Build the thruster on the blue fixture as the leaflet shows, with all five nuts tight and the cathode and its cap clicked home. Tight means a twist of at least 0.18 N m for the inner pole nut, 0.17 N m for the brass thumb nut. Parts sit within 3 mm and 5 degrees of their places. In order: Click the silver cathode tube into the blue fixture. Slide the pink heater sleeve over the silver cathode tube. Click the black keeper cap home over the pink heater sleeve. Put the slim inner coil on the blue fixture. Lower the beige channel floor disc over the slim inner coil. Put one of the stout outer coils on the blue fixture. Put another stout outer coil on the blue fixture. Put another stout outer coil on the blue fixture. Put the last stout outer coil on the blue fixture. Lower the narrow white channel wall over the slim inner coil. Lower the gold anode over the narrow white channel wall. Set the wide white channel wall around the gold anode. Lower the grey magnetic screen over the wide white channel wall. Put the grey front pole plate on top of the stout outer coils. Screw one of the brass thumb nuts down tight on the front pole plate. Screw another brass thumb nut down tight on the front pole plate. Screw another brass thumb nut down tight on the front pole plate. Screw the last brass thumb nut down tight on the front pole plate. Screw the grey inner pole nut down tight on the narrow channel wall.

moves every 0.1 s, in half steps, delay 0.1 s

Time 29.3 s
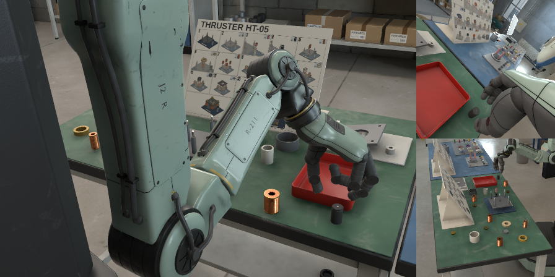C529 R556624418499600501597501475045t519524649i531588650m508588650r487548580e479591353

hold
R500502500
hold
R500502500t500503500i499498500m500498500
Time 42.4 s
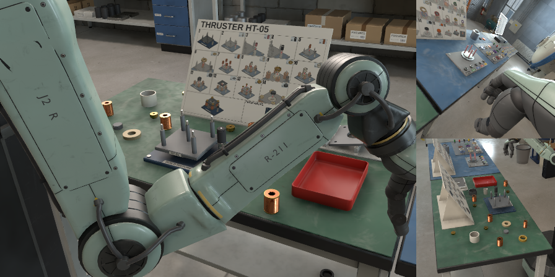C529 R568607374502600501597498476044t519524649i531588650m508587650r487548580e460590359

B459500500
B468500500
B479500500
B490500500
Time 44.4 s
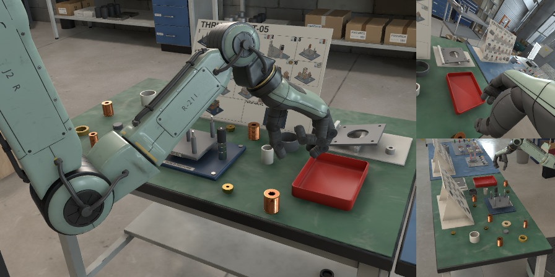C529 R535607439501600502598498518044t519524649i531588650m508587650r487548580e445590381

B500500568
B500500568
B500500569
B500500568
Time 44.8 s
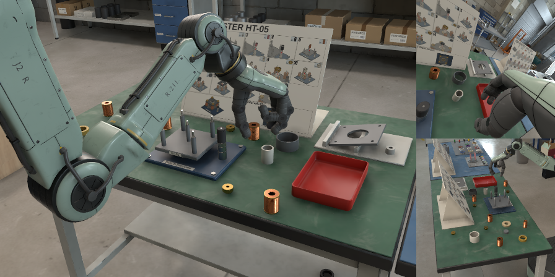C529 R518607463501600503592498539044t519524649i531588650m508587650r487548580e442590388

B500500568
B500500567
B500500565
B500500562
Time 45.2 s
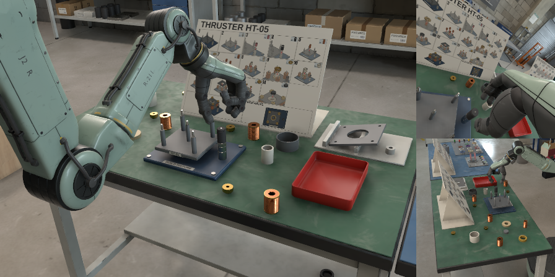C529 R496607483500600503582498557044t519524649i531588650m508587650r487548580e438590393

B500500559
B500500557
B500500553
B500500549
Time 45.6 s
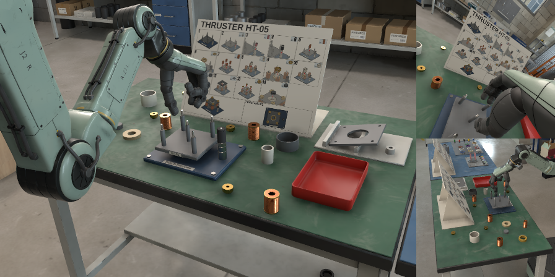C529 R475607496500600503571498571044t519524649i531588650m508587650r487548580e433590398

B500500545
B500500540
B500500535
B500500530
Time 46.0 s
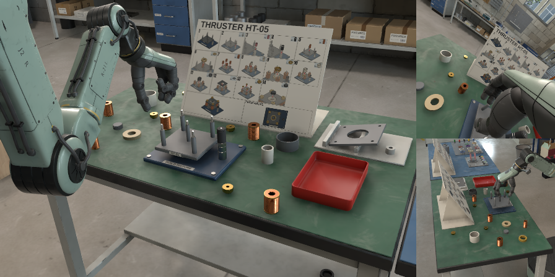C529 R457607504500600503561498580044t519524649i531588650m508587650r487548580e430590400

R501500498 B500500524
B500500518
B500500513
R503500499 B500500507
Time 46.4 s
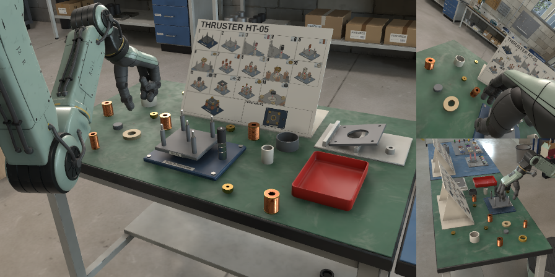C529 R448607506499600503555498584044t519524649i531588650m508587650r487548580e428590401

hold
hold
R469510498
R435520497498498499500
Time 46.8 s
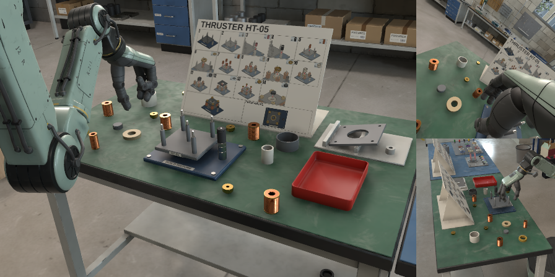C529 R447607506499600503554498584044t519524649i531588650m508587650r487548580e427590400

R408530496497496498500
R396536493497496501500
R404540495497496501500
R421542496497496501500
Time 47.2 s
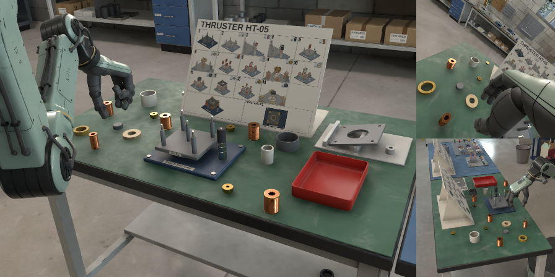C529 R426614505500600501552499585044t519524649i531588650m508587650r487548580e424590398

R453544498
R480542498
R494524499
hold
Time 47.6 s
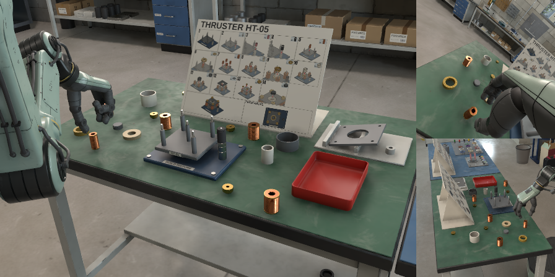C529 R417624505500600499551500586044t519524649i531588650m508587650r487548580e423590396

R500500500
R500500500
R499500502500498500500t500502500i500498500m500499500
R496504502t500505500i500495500m500495500
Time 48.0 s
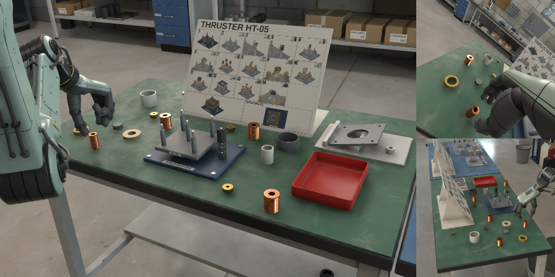C529 R417624505500600500550500586042t519525649i531587650m508587650r487548580e423590396

R491510504
R488518505t500504500i500495500m500495500
R490524506t500504500i500495500m500495500
R495526504t500504500i500495500m500495500
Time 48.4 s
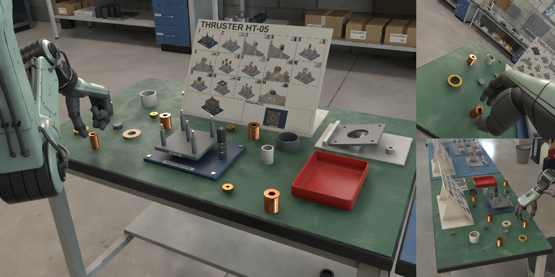C529 R415627506500600500550500586032t520530649i531581650m508581650r487548580e423590397

R499524502t500504500i500495500m500495500
R500520500t500504500i500495500m500495500
R500514500t500504500i500495500m500495500
Rt500504500i500495500m500495500
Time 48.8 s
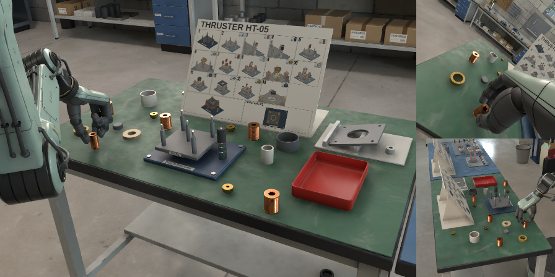C529 R415632507500600500550500586021t520535649i531575650m508575650r487548580e423590396

Rt500504500i500495500m500495500
Rt500504500i500495500m500495500
Rt500502499i500499499m500499499
Rt500506498i499499499m500498498r500500498
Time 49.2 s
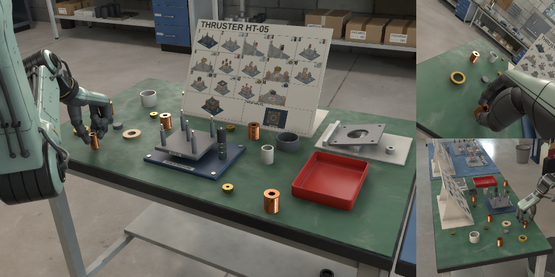C529 R415632507500600500550500586015t520536649i531571650m508572650r487548580e423590396

R501498498t501510497i499497499m500497498r500500496
R506480497i499496499m500496498
R518460497t500509498r500500496
R544446491t500506499i499497499m500496499r500500497
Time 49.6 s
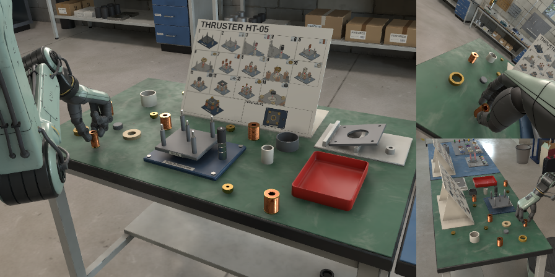C529 R416628506500600500550500586014t520538648i531571650m508572649r487548576e423591396

R571440485r500500497
R589440482t500508498i499496499r500501497
R599444481t501509498m499495498r500501497
R602446480r500501497
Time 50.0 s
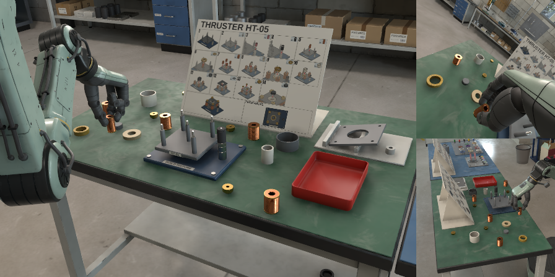C529 R435615502499600500550500586014t520538649i530571650m508572650r487549572e426591394

R600446479r500501497
R600448479r500501497
R604452479t500509497r500501498
R606460480
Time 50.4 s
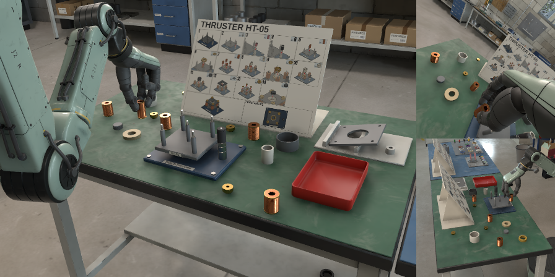C529 R457603497499600500550500587014t520538649i530571650m508572650r487550568e429590397

R604470479r500501499
R594488480
R577510482
R547526490
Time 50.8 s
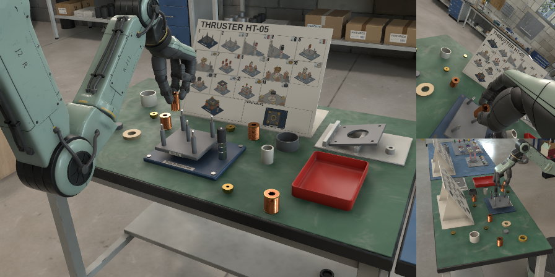C529 R478601493499600500550501587014t520538648i530571650m508572650r487551567e434590400

R520534498
R504522500
R500508500501500498500
R498500499
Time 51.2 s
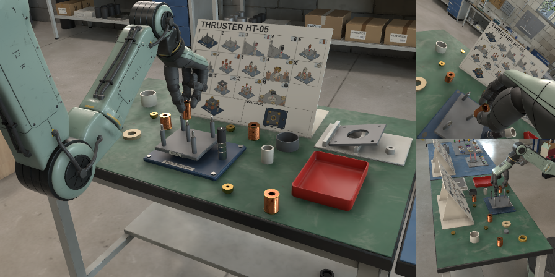C529 R481606492500600500550500586014t520538648i530571650m508572650r487551567e434590398

hold
hold
R500500500
R500502500502500501500
R502504501505500503500
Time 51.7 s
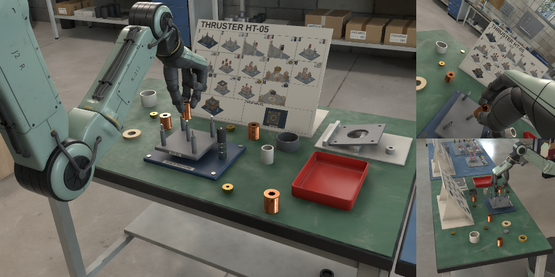C529 R481606492500600500550500586014t520538648i530571650m508572650r487551567e433590397

R501508503505500503500
R500514500
R500522500
R500532500
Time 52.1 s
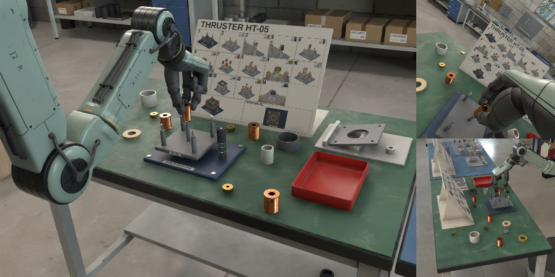C529 R481608492498600503550498586014t520538648i530571650m508572650r487551567e432590395

R500536500
R501536498
R500536500
R500536500
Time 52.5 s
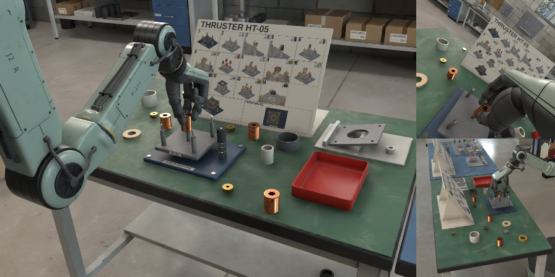C529 R481616492498600503550499587014t520538648i530571650m508572650r487551567e431591393

R500530500
R500522500
R500512500
hold
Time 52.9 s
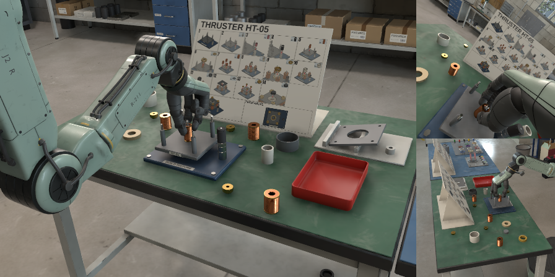C529 R481622492498600503550499586014t519538648i530571650m508572650r487551567e430591391

hold
R502502501500502500500t500504499i500498499m500498499
Rt500499500i500499500m500499500
R500502500500502500500i500501500m500501500
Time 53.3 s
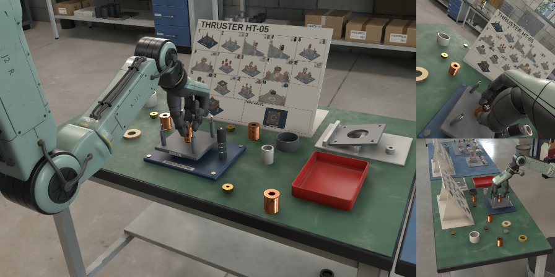C529 R481622492498600503551498586014t519538648i531571650m508572650r487551567e430591391

R500502500500504500500
R500502500500504500500t500499500i500502500m500502500
Ri500502500m500502500
R500500500500502500500t500495500i500506500m500505500r500500501
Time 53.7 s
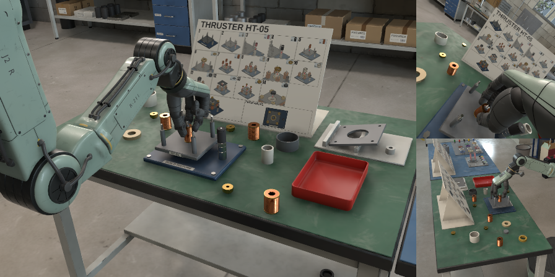C529 R481622492498600503553498585018t519536648i531572650m508573650r487551567e430591391

R500494500500504500500t500492500i500510500m500509500r500498506
R500468500t500489500i500512500m500512500
R496444502t500488500i500513500m500512500r500499506
R474432517t500488500i500512500m500512500r500499506
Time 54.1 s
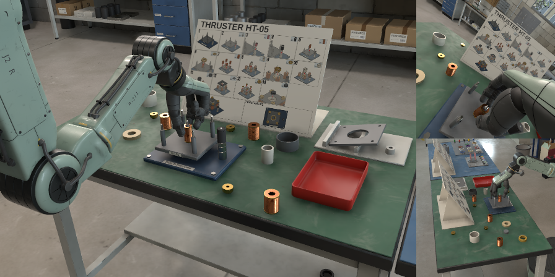C529 R481618493499600503554498584038t519527648i531584650m508584650r487549573e431591392

R448438535t500488500i500511500m500511500r500499506
R423464553498496499500t500489500i500511500m500511500
R407494562t500490500i500510500m500510500
R403520564497496501500t500494500r500500501
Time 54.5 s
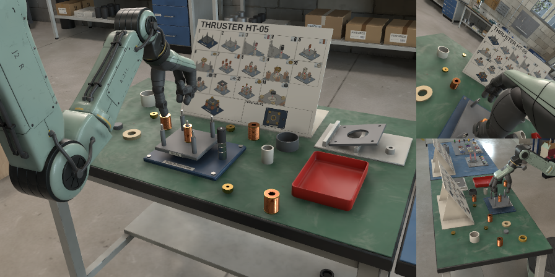C529 R468608501499600503553498585066t519513648i531598650m508598650r487548579e431590400

R404538563497496501500t500498500
R411552559498496499500
R418562554
R432566546500498500500
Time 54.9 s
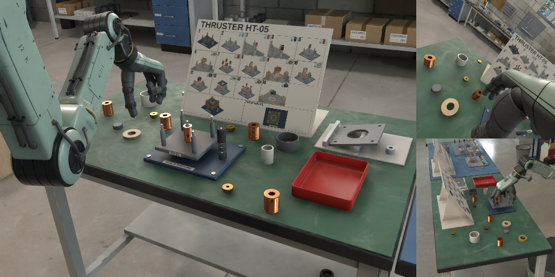C529 R447617515500600500551500586075t519509648i531603650m508603650r487548580e428589407

R447566536
R469558522502498501500
R489546507
R500526500
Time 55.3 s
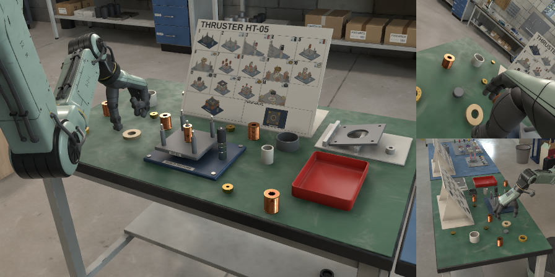C529 R437630522501600500550500586075t519509648i531603650m508603650r487548580e426588409

R501510498
hold
hold
R503510499t500503500i500499500m500498500
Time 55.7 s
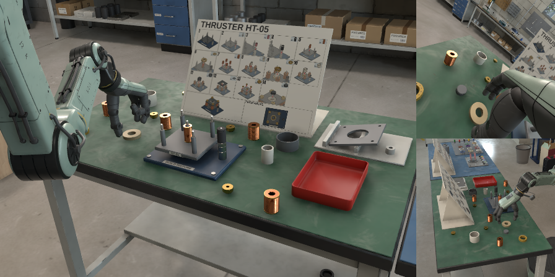C529 R437632522500600500550500586075t519509648i531603650m508603650r487548580e426588408

R501520498t500507500i500495500m500495500
R501522498t500510500i500492500m500492500
R500520500t500511500i500489500m500490500
R500516500t500511500i500489500m500489500
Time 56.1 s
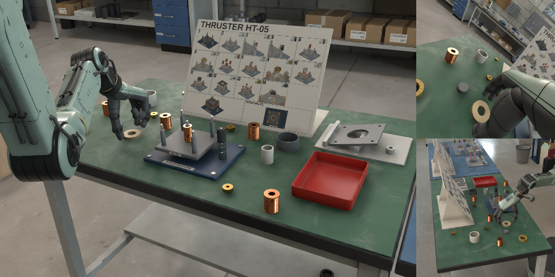C529 R438636521500600500550500586061t519517648i531597650m508597650r487548580e426589407

R500512500t500510500i500489500m500489500
Rt500501500i500499500m500499500
Rt501504499i500500499m500500499r500500498
Rt501508498i500498499m500498498r500500496
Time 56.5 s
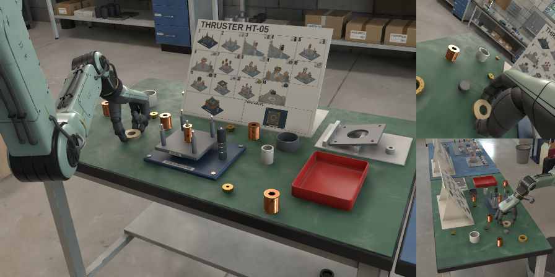C529 R438638522500600500550500587047t519523649i531589650m508589650r487548580e426589407

Rt501508499
R500504500500500500500t501509499i499495499m500495499r500500496
Rr500500497
Rt501509499r500500497
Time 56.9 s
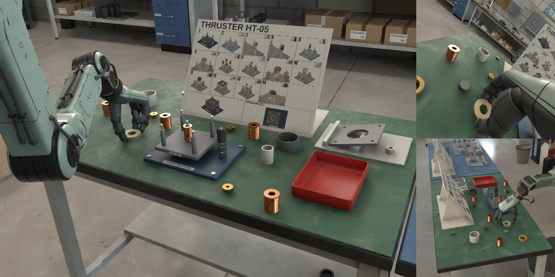C529 R438638522500600500550500587046t519524648i531588649m508589649r487549575e426588408

R501500498i500496500r500501497
R505482496r500501497
R511458493
R529434482r500501497
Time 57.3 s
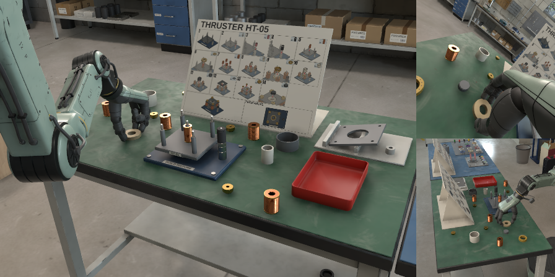C529 R438635521500600500550500587045t519524648i531588650m508589649r487550571e426589407

R548420468
R561416459t500510499i499495499m500494499r500501498
R567418456r500501498
R576424452
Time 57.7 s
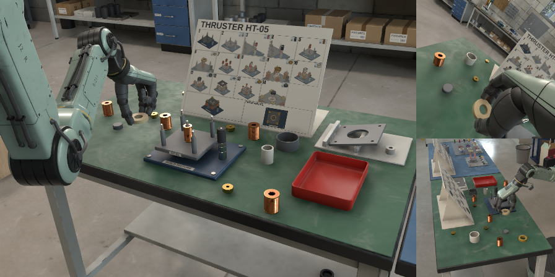C529 R449618514500600501550499587045t519524648i531588650m508589649r487551568e429589404

R584436447
R589456441
R593476438
R586496443
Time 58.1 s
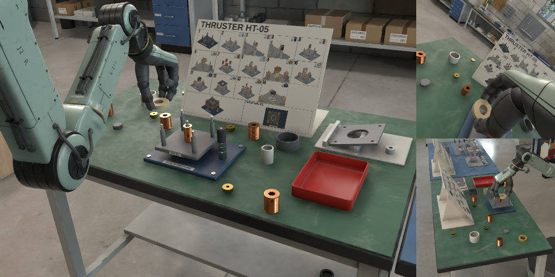C529 R467606501500600501550499587045t519524649i531588650m508588649r487551567e432590400

R571512453
R545528470
R520534486
R507522495
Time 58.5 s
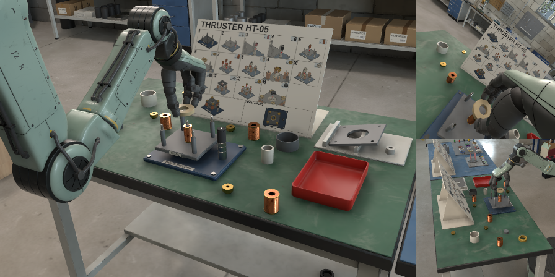C529 R480610493499600500550500587045t519524649i531588650m508588649r487551567e432590396

hold
hold
hold
R498502499
R497506501
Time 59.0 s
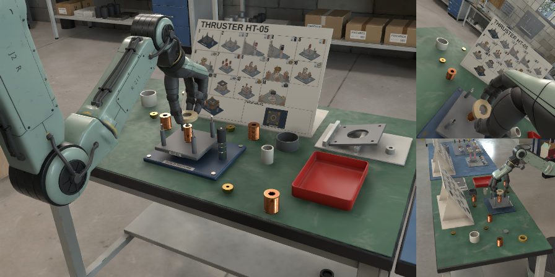C529 R481612492500600500550500587045t519524649i531588650m508588649r487551567e432590395

R499512502501500498500
R500518500
R500526500
R500534500
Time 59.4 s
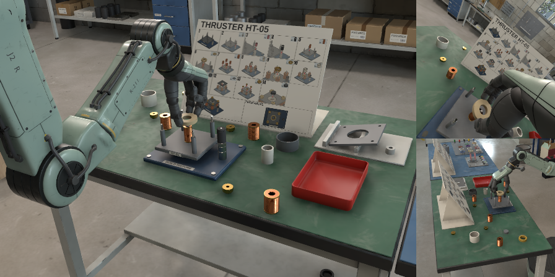C529 R480615492501600501550499587045t519524649i531588650m508588649r487551567e431591394

R500536500
R500536500
R501536498
R501534498
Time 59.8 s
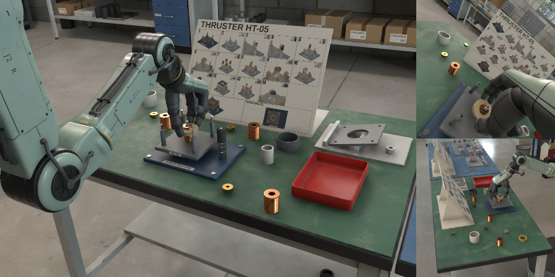C529 R480623492501600500550499587045t519524649i531588650m508588649r487551567e430591391

R500526500
R500516500
R500508500
hold
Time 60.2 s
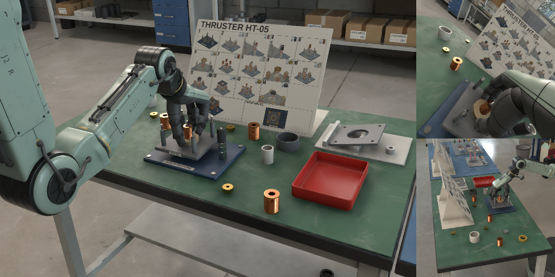C529 R481628492501600501550499587045t519524649i531588650m508588650r487551567e429591390

hold
Rt500505500i500498500m500498500
R500502500500502500500t501500500i500499500m500499500
R500502500500504500500t500499500i500501500m500501500
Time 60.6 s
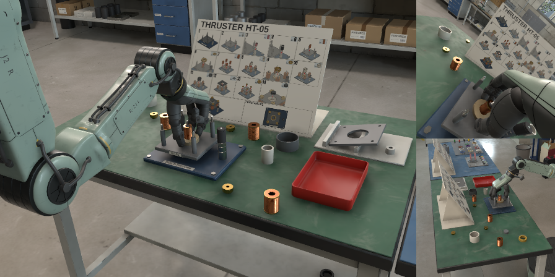C529 R481628492500600501551499586046t519523649i531588650m508589650r487551567e429591390

R498504499500504500500
Rt500499500i500501500m500501500
R498502499500502500500i500502500m500501500
R500502500500504500500t501494500i500505500m500505500r500500501
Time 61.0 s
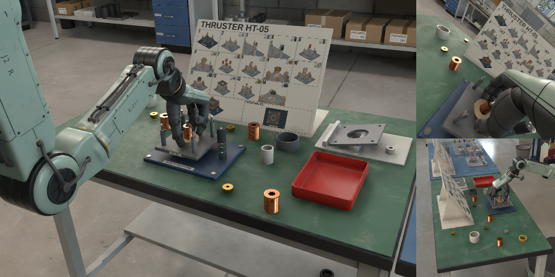C529 R481628492500600500553499585048t518522649i531590650m508590650r487551567e429591390

R500496500500504500500t501491500i500507500m500508500r500498506
R500476500t501491500i500505500m500506500
R500448500t500496500m500502500r500499506
R498422503t500501500r500499507
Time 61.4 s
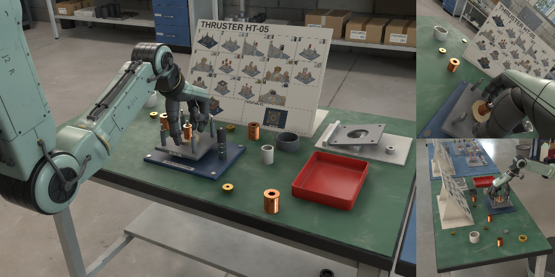C529 R481622492501600500554499584063t519514649i531596650m508597650r487549573e430591391

R493412512r500499506
R478442547
R461482584499498502500r500500502
R453508598497496501500
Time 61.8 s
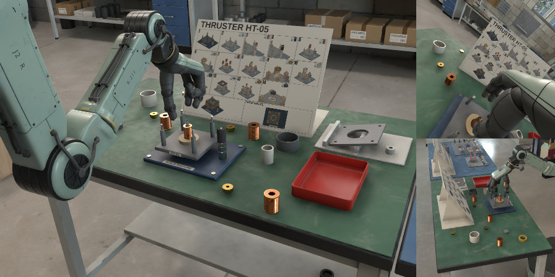C529 R475611505500600500553500585061t519516649i531596650m508597650r487548579e434589402

R452518599500494500500
R452524595
R455528590502496501500
R461532579
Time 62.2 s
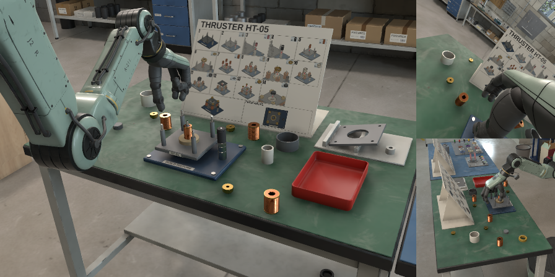C529 R465616525500600499551501586061t519516649i531596650m508597650r487548580e434586416

R469536563
R482538536
R493536512
R499522502
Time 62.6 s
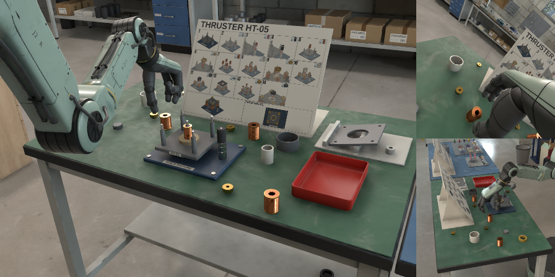C529 R461623532500600499551501586061t519516649i531596650m508597650r487548580e434584422

hold
R500500500500498500500
hold
hold
